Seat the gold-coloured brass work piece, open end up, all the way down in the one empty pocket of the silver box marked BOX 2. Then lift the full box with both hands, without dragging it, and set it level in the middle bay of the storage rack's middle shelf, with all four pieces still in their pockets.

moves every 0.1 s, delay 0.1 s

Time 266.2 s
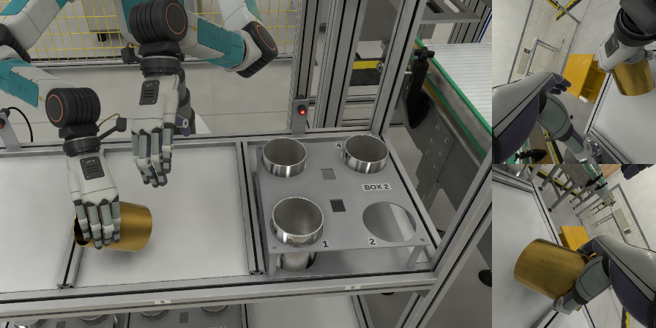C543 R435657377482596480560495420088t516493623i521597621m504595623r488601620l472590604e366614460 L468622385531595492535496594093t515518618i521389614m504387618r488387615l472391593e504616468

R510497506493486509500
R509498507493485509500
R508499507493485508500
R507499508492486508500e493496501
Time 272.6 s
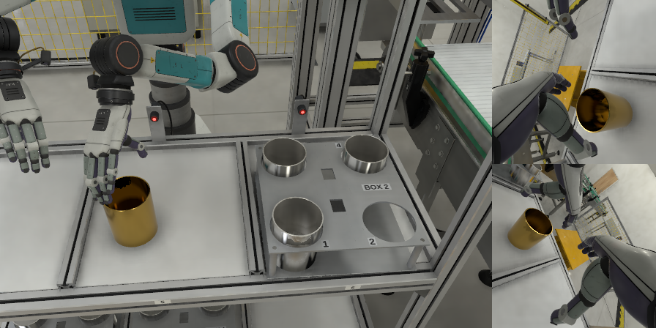C543 R399634400490596476561487422093t514478616i522616612m504617616r487617612l472613590e327607481 L441643392529595489545496589093t515518618i521389614m504387618r488387615l472391593e492629470

hold
hold
R500499500
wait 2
L500502500
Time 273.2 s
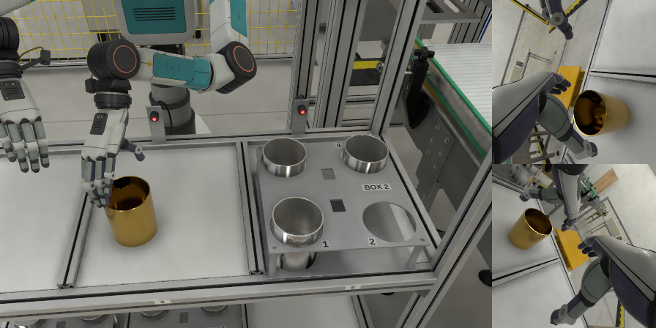C543 R399633400490597476561487422093t514478616i522616612m504617616r487617612l472613590e327607481 L441644392529595489545496589093t515518618i521389614m504387618r488387615l472391593e492630471

L500506500
L500510501
L500513501
L500515500
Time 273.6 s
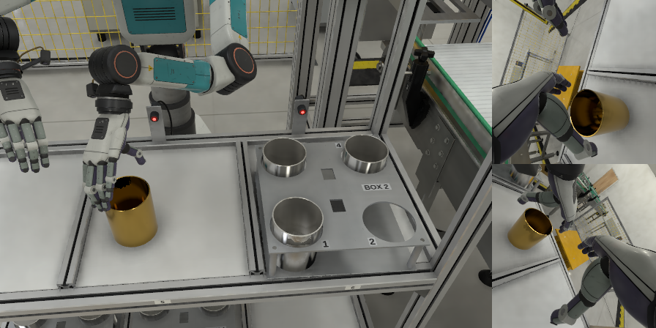C543 R399633400490596476561487422093t514478616i522616612m504617616r487617612l472613590e327607481 L441648392529595489545496589093t515518618i521389614m504387618r488387615l472391593e492632472

L500516500
L500515501
L500512501t500498501i500500501m500502501r500501501l500501501
L500508500t500495503i500504503m500505503r500504503l500504503
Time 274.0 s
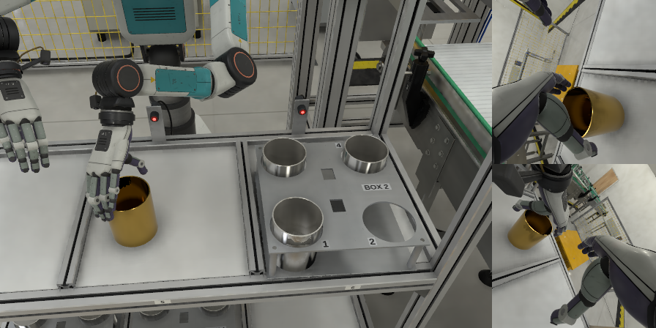C543 R399633400490596476561487422093t514478616i522616612m504617616r487617612l472613590e327607481 L441654392529595489545496589093t515518618i521389614m504387618r488387615l472391593e492635473

L500506500i500505503
Lt500496502i500507504m500504503r500506503l500505504
Li500506503m500505503r500507502l500506504
Li500505502m500505501r500506502l500506504
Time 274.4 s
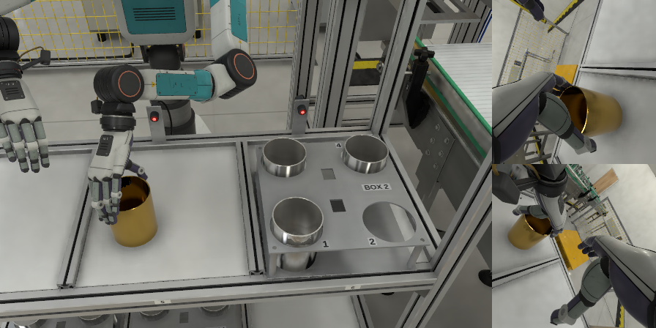C543 R399633400490596476561487422093t514478616i522616612m504617616r487617612l472613590e327607481 L441656392529595489545496589093t515513621i521395618m504393622r488393619l472397598e492636474

Lt500496501i500501500m500506501
L500500501m500505500r500504500l500503502
Lt500496501i500499500m500506500r500505500l500503502
Lt500497500i500498499m500505500l500504502
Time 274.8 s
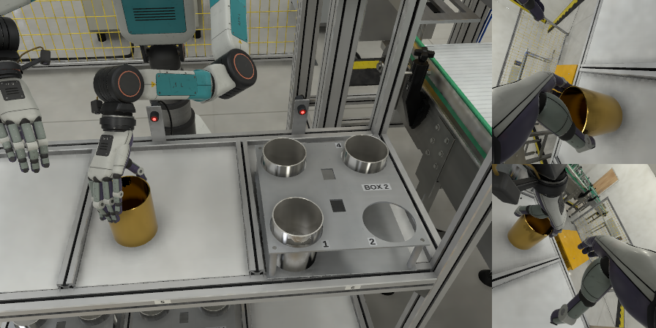C543 R399633400490596476561487422093t514478616i522616612m504617616r487617612l472613590e327607481 L440656392529595489545496589093t515508622i521395618m504400623r488401619l472403601e492636474

Lt500496500m500499500r500505500l501504502
Lt500495500m500499500r500505500l501504502
Lt500491501i500506502m500504500r500501500l500499500
Lt500473501i500516505m500510501r500504501
Lt502454496i500525505m500515500r500506501
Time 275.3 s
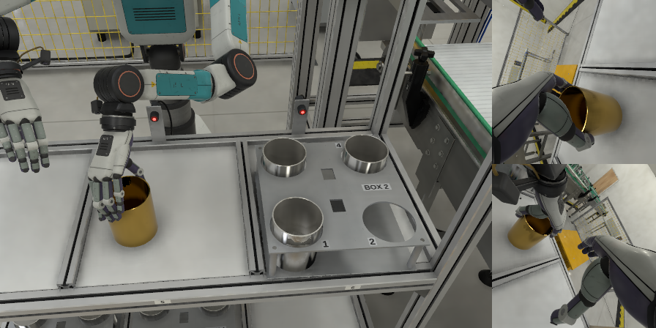C543 R399633400490596476561487422093t514478616i522616612m504617616r487617612l472613590e327607481 L441656392529595489545496589093t515505622i521396619m504400623r488403619l472406602e492636474

Lt502448493i499526504m500517500r500508501
Lt502447492i499525504
Li499522503r500507501l500501500
hold
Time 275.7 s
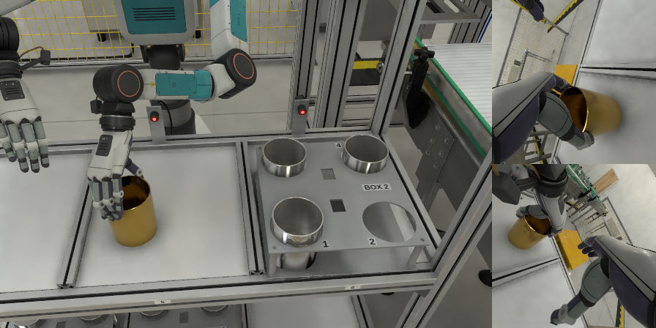C543 R399633400490596476561487422093t514478616i522616612m504617616r487617612l472613590e327607481 L440656392529595490545496589089t515505623i521400620m504402623r487405620l472405602e492635473

Lm501516500r501507501
L501498500
L501497500
L500495500
L500494500
L499492500
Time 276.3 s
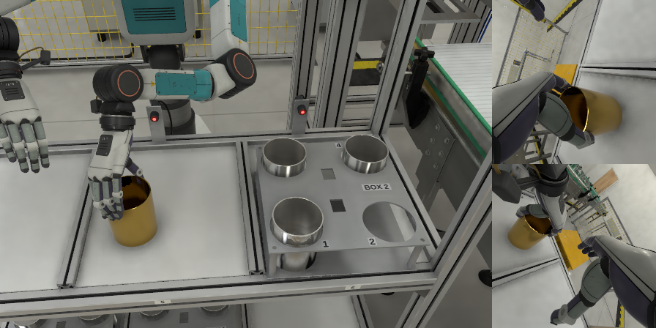C543 R399634400490597476561487422093t514478616i522616612m504617616r487617612l472613590e327607481 L441656392529595490545495589088t516504623i522401620m504402623r488405620l472406602e492635473

L499491501
L499492501
Lt500447491i499520503
L500494501
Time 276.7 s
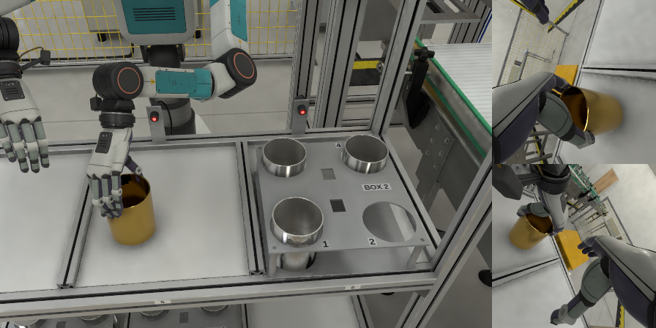C543 R399633400490597476561487422093t514478616i522616612m504617616r487617612l472613590e327607481 L441654392529595489545496589088t517504623i522401620m504402623r488405620l472406602e492635473

hold
L499495501
L499493501
L499489501
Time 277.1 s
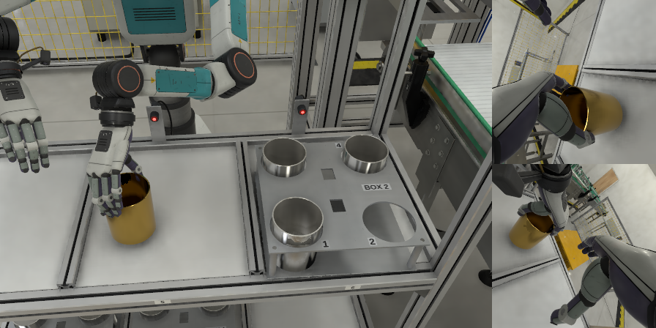C543 R399633399490597476561487422093t514478616i522616612m504617616r487617612l472613590e327607481 L441653392529595489545496589088t517504623i522401620m504402623r488405620l472406602e492634473

L500484501
L500481501t499448491i498519503m501517500r501507501
L500475500
L499471501
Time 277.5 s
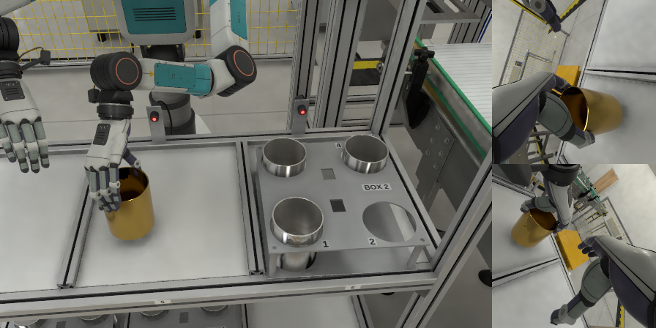C543 R399633399490597476561487422093t514478616i522616612m504617616r487617612l472613590e327607481 L441647392529595489545496589088t517504623i521401620m504401623r488405620l472406602e492631471

L499465501
L500462501e499478491
L501455500e498474491
L505454500t498448491e503469491
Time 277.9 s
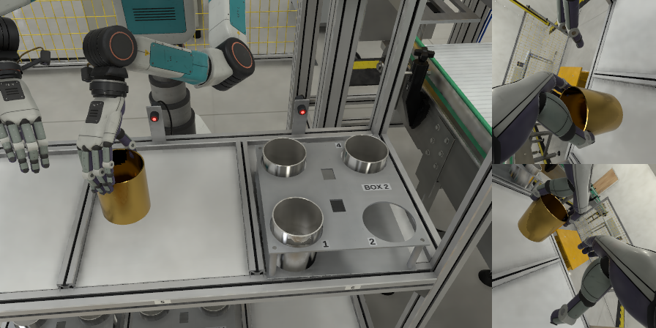C543 R399634400490597476561487422093t514478616i522616612m504617616r487617612l472613590e327607481 L441633392529595489545496589088t517504623i521400620m504402623r488405620l472406602e491622467

L521465499499498499500e521473495
L540481497500495499500e536480500
L552493494500494500500e539490504
L553496494500495500500e535498507
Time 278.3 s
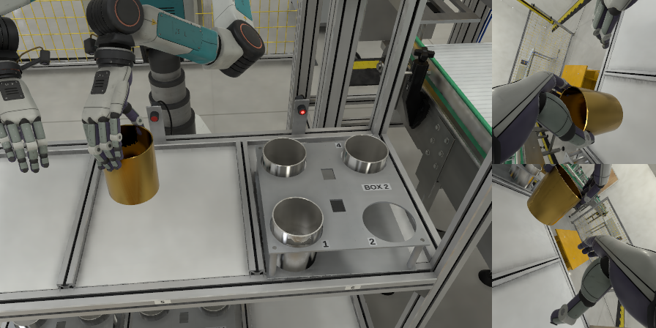C543 R399634399490597476561487422093t514478616i522616612m504617616r487617612l472613590e327607481 L453621390530595490541496591089t516504623i521400620m504402623r488404620l472406602e503613467

L552497495500495499500e531501508
L552496495500494499500e528501509
L552497495500494500500e526500509
L552497495500495499500e526499510
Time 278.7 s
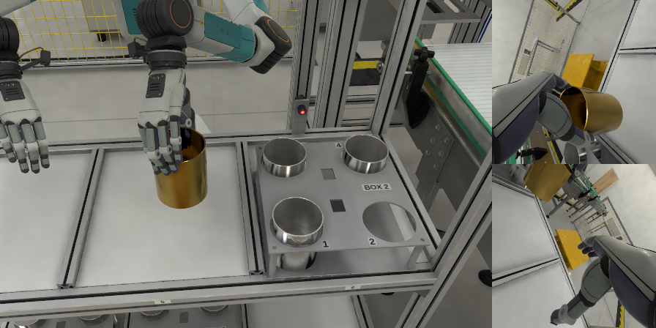C543 R399634399490597476561487422093t514478616i522616612m504617616r487617612l472613590e327607481 L476621388531595493534496594089t516504623i521400620m504402623r488404620l472406602e516614471

L552497495500495499500e524498510
L552496495500494499500e523497511
L552496495500494499500t498448491i499519503r502508501e522495511
L552496495499495499500e517498509
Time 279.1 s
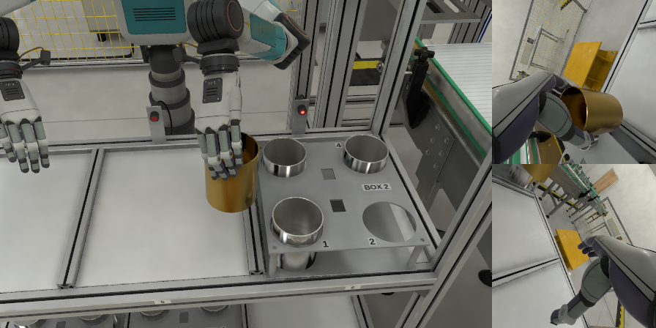C543 R399633400490597476561487422093t514478616i522616612m504617616r487617612l472613590e327607481 L499621386532595495526496597089t516504623i521400620m504402623r488404620l472406602e526613475

L552497495499495499500
L552497495500495499500
L553496495500494499500
L552496495499494499500
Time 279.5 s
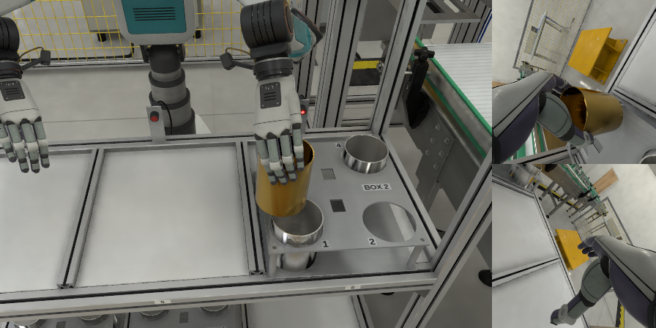C543 R399634399490597476561487422093t514478616i522616612m504617616r487617612l472613590e327607481 L523621383533594498518496598088t515504623i521401620m505401623r489404620l472406602e532611478

L551496495499495499500
L550495495500495499500
L546495496500495499500
L542496496499496499500
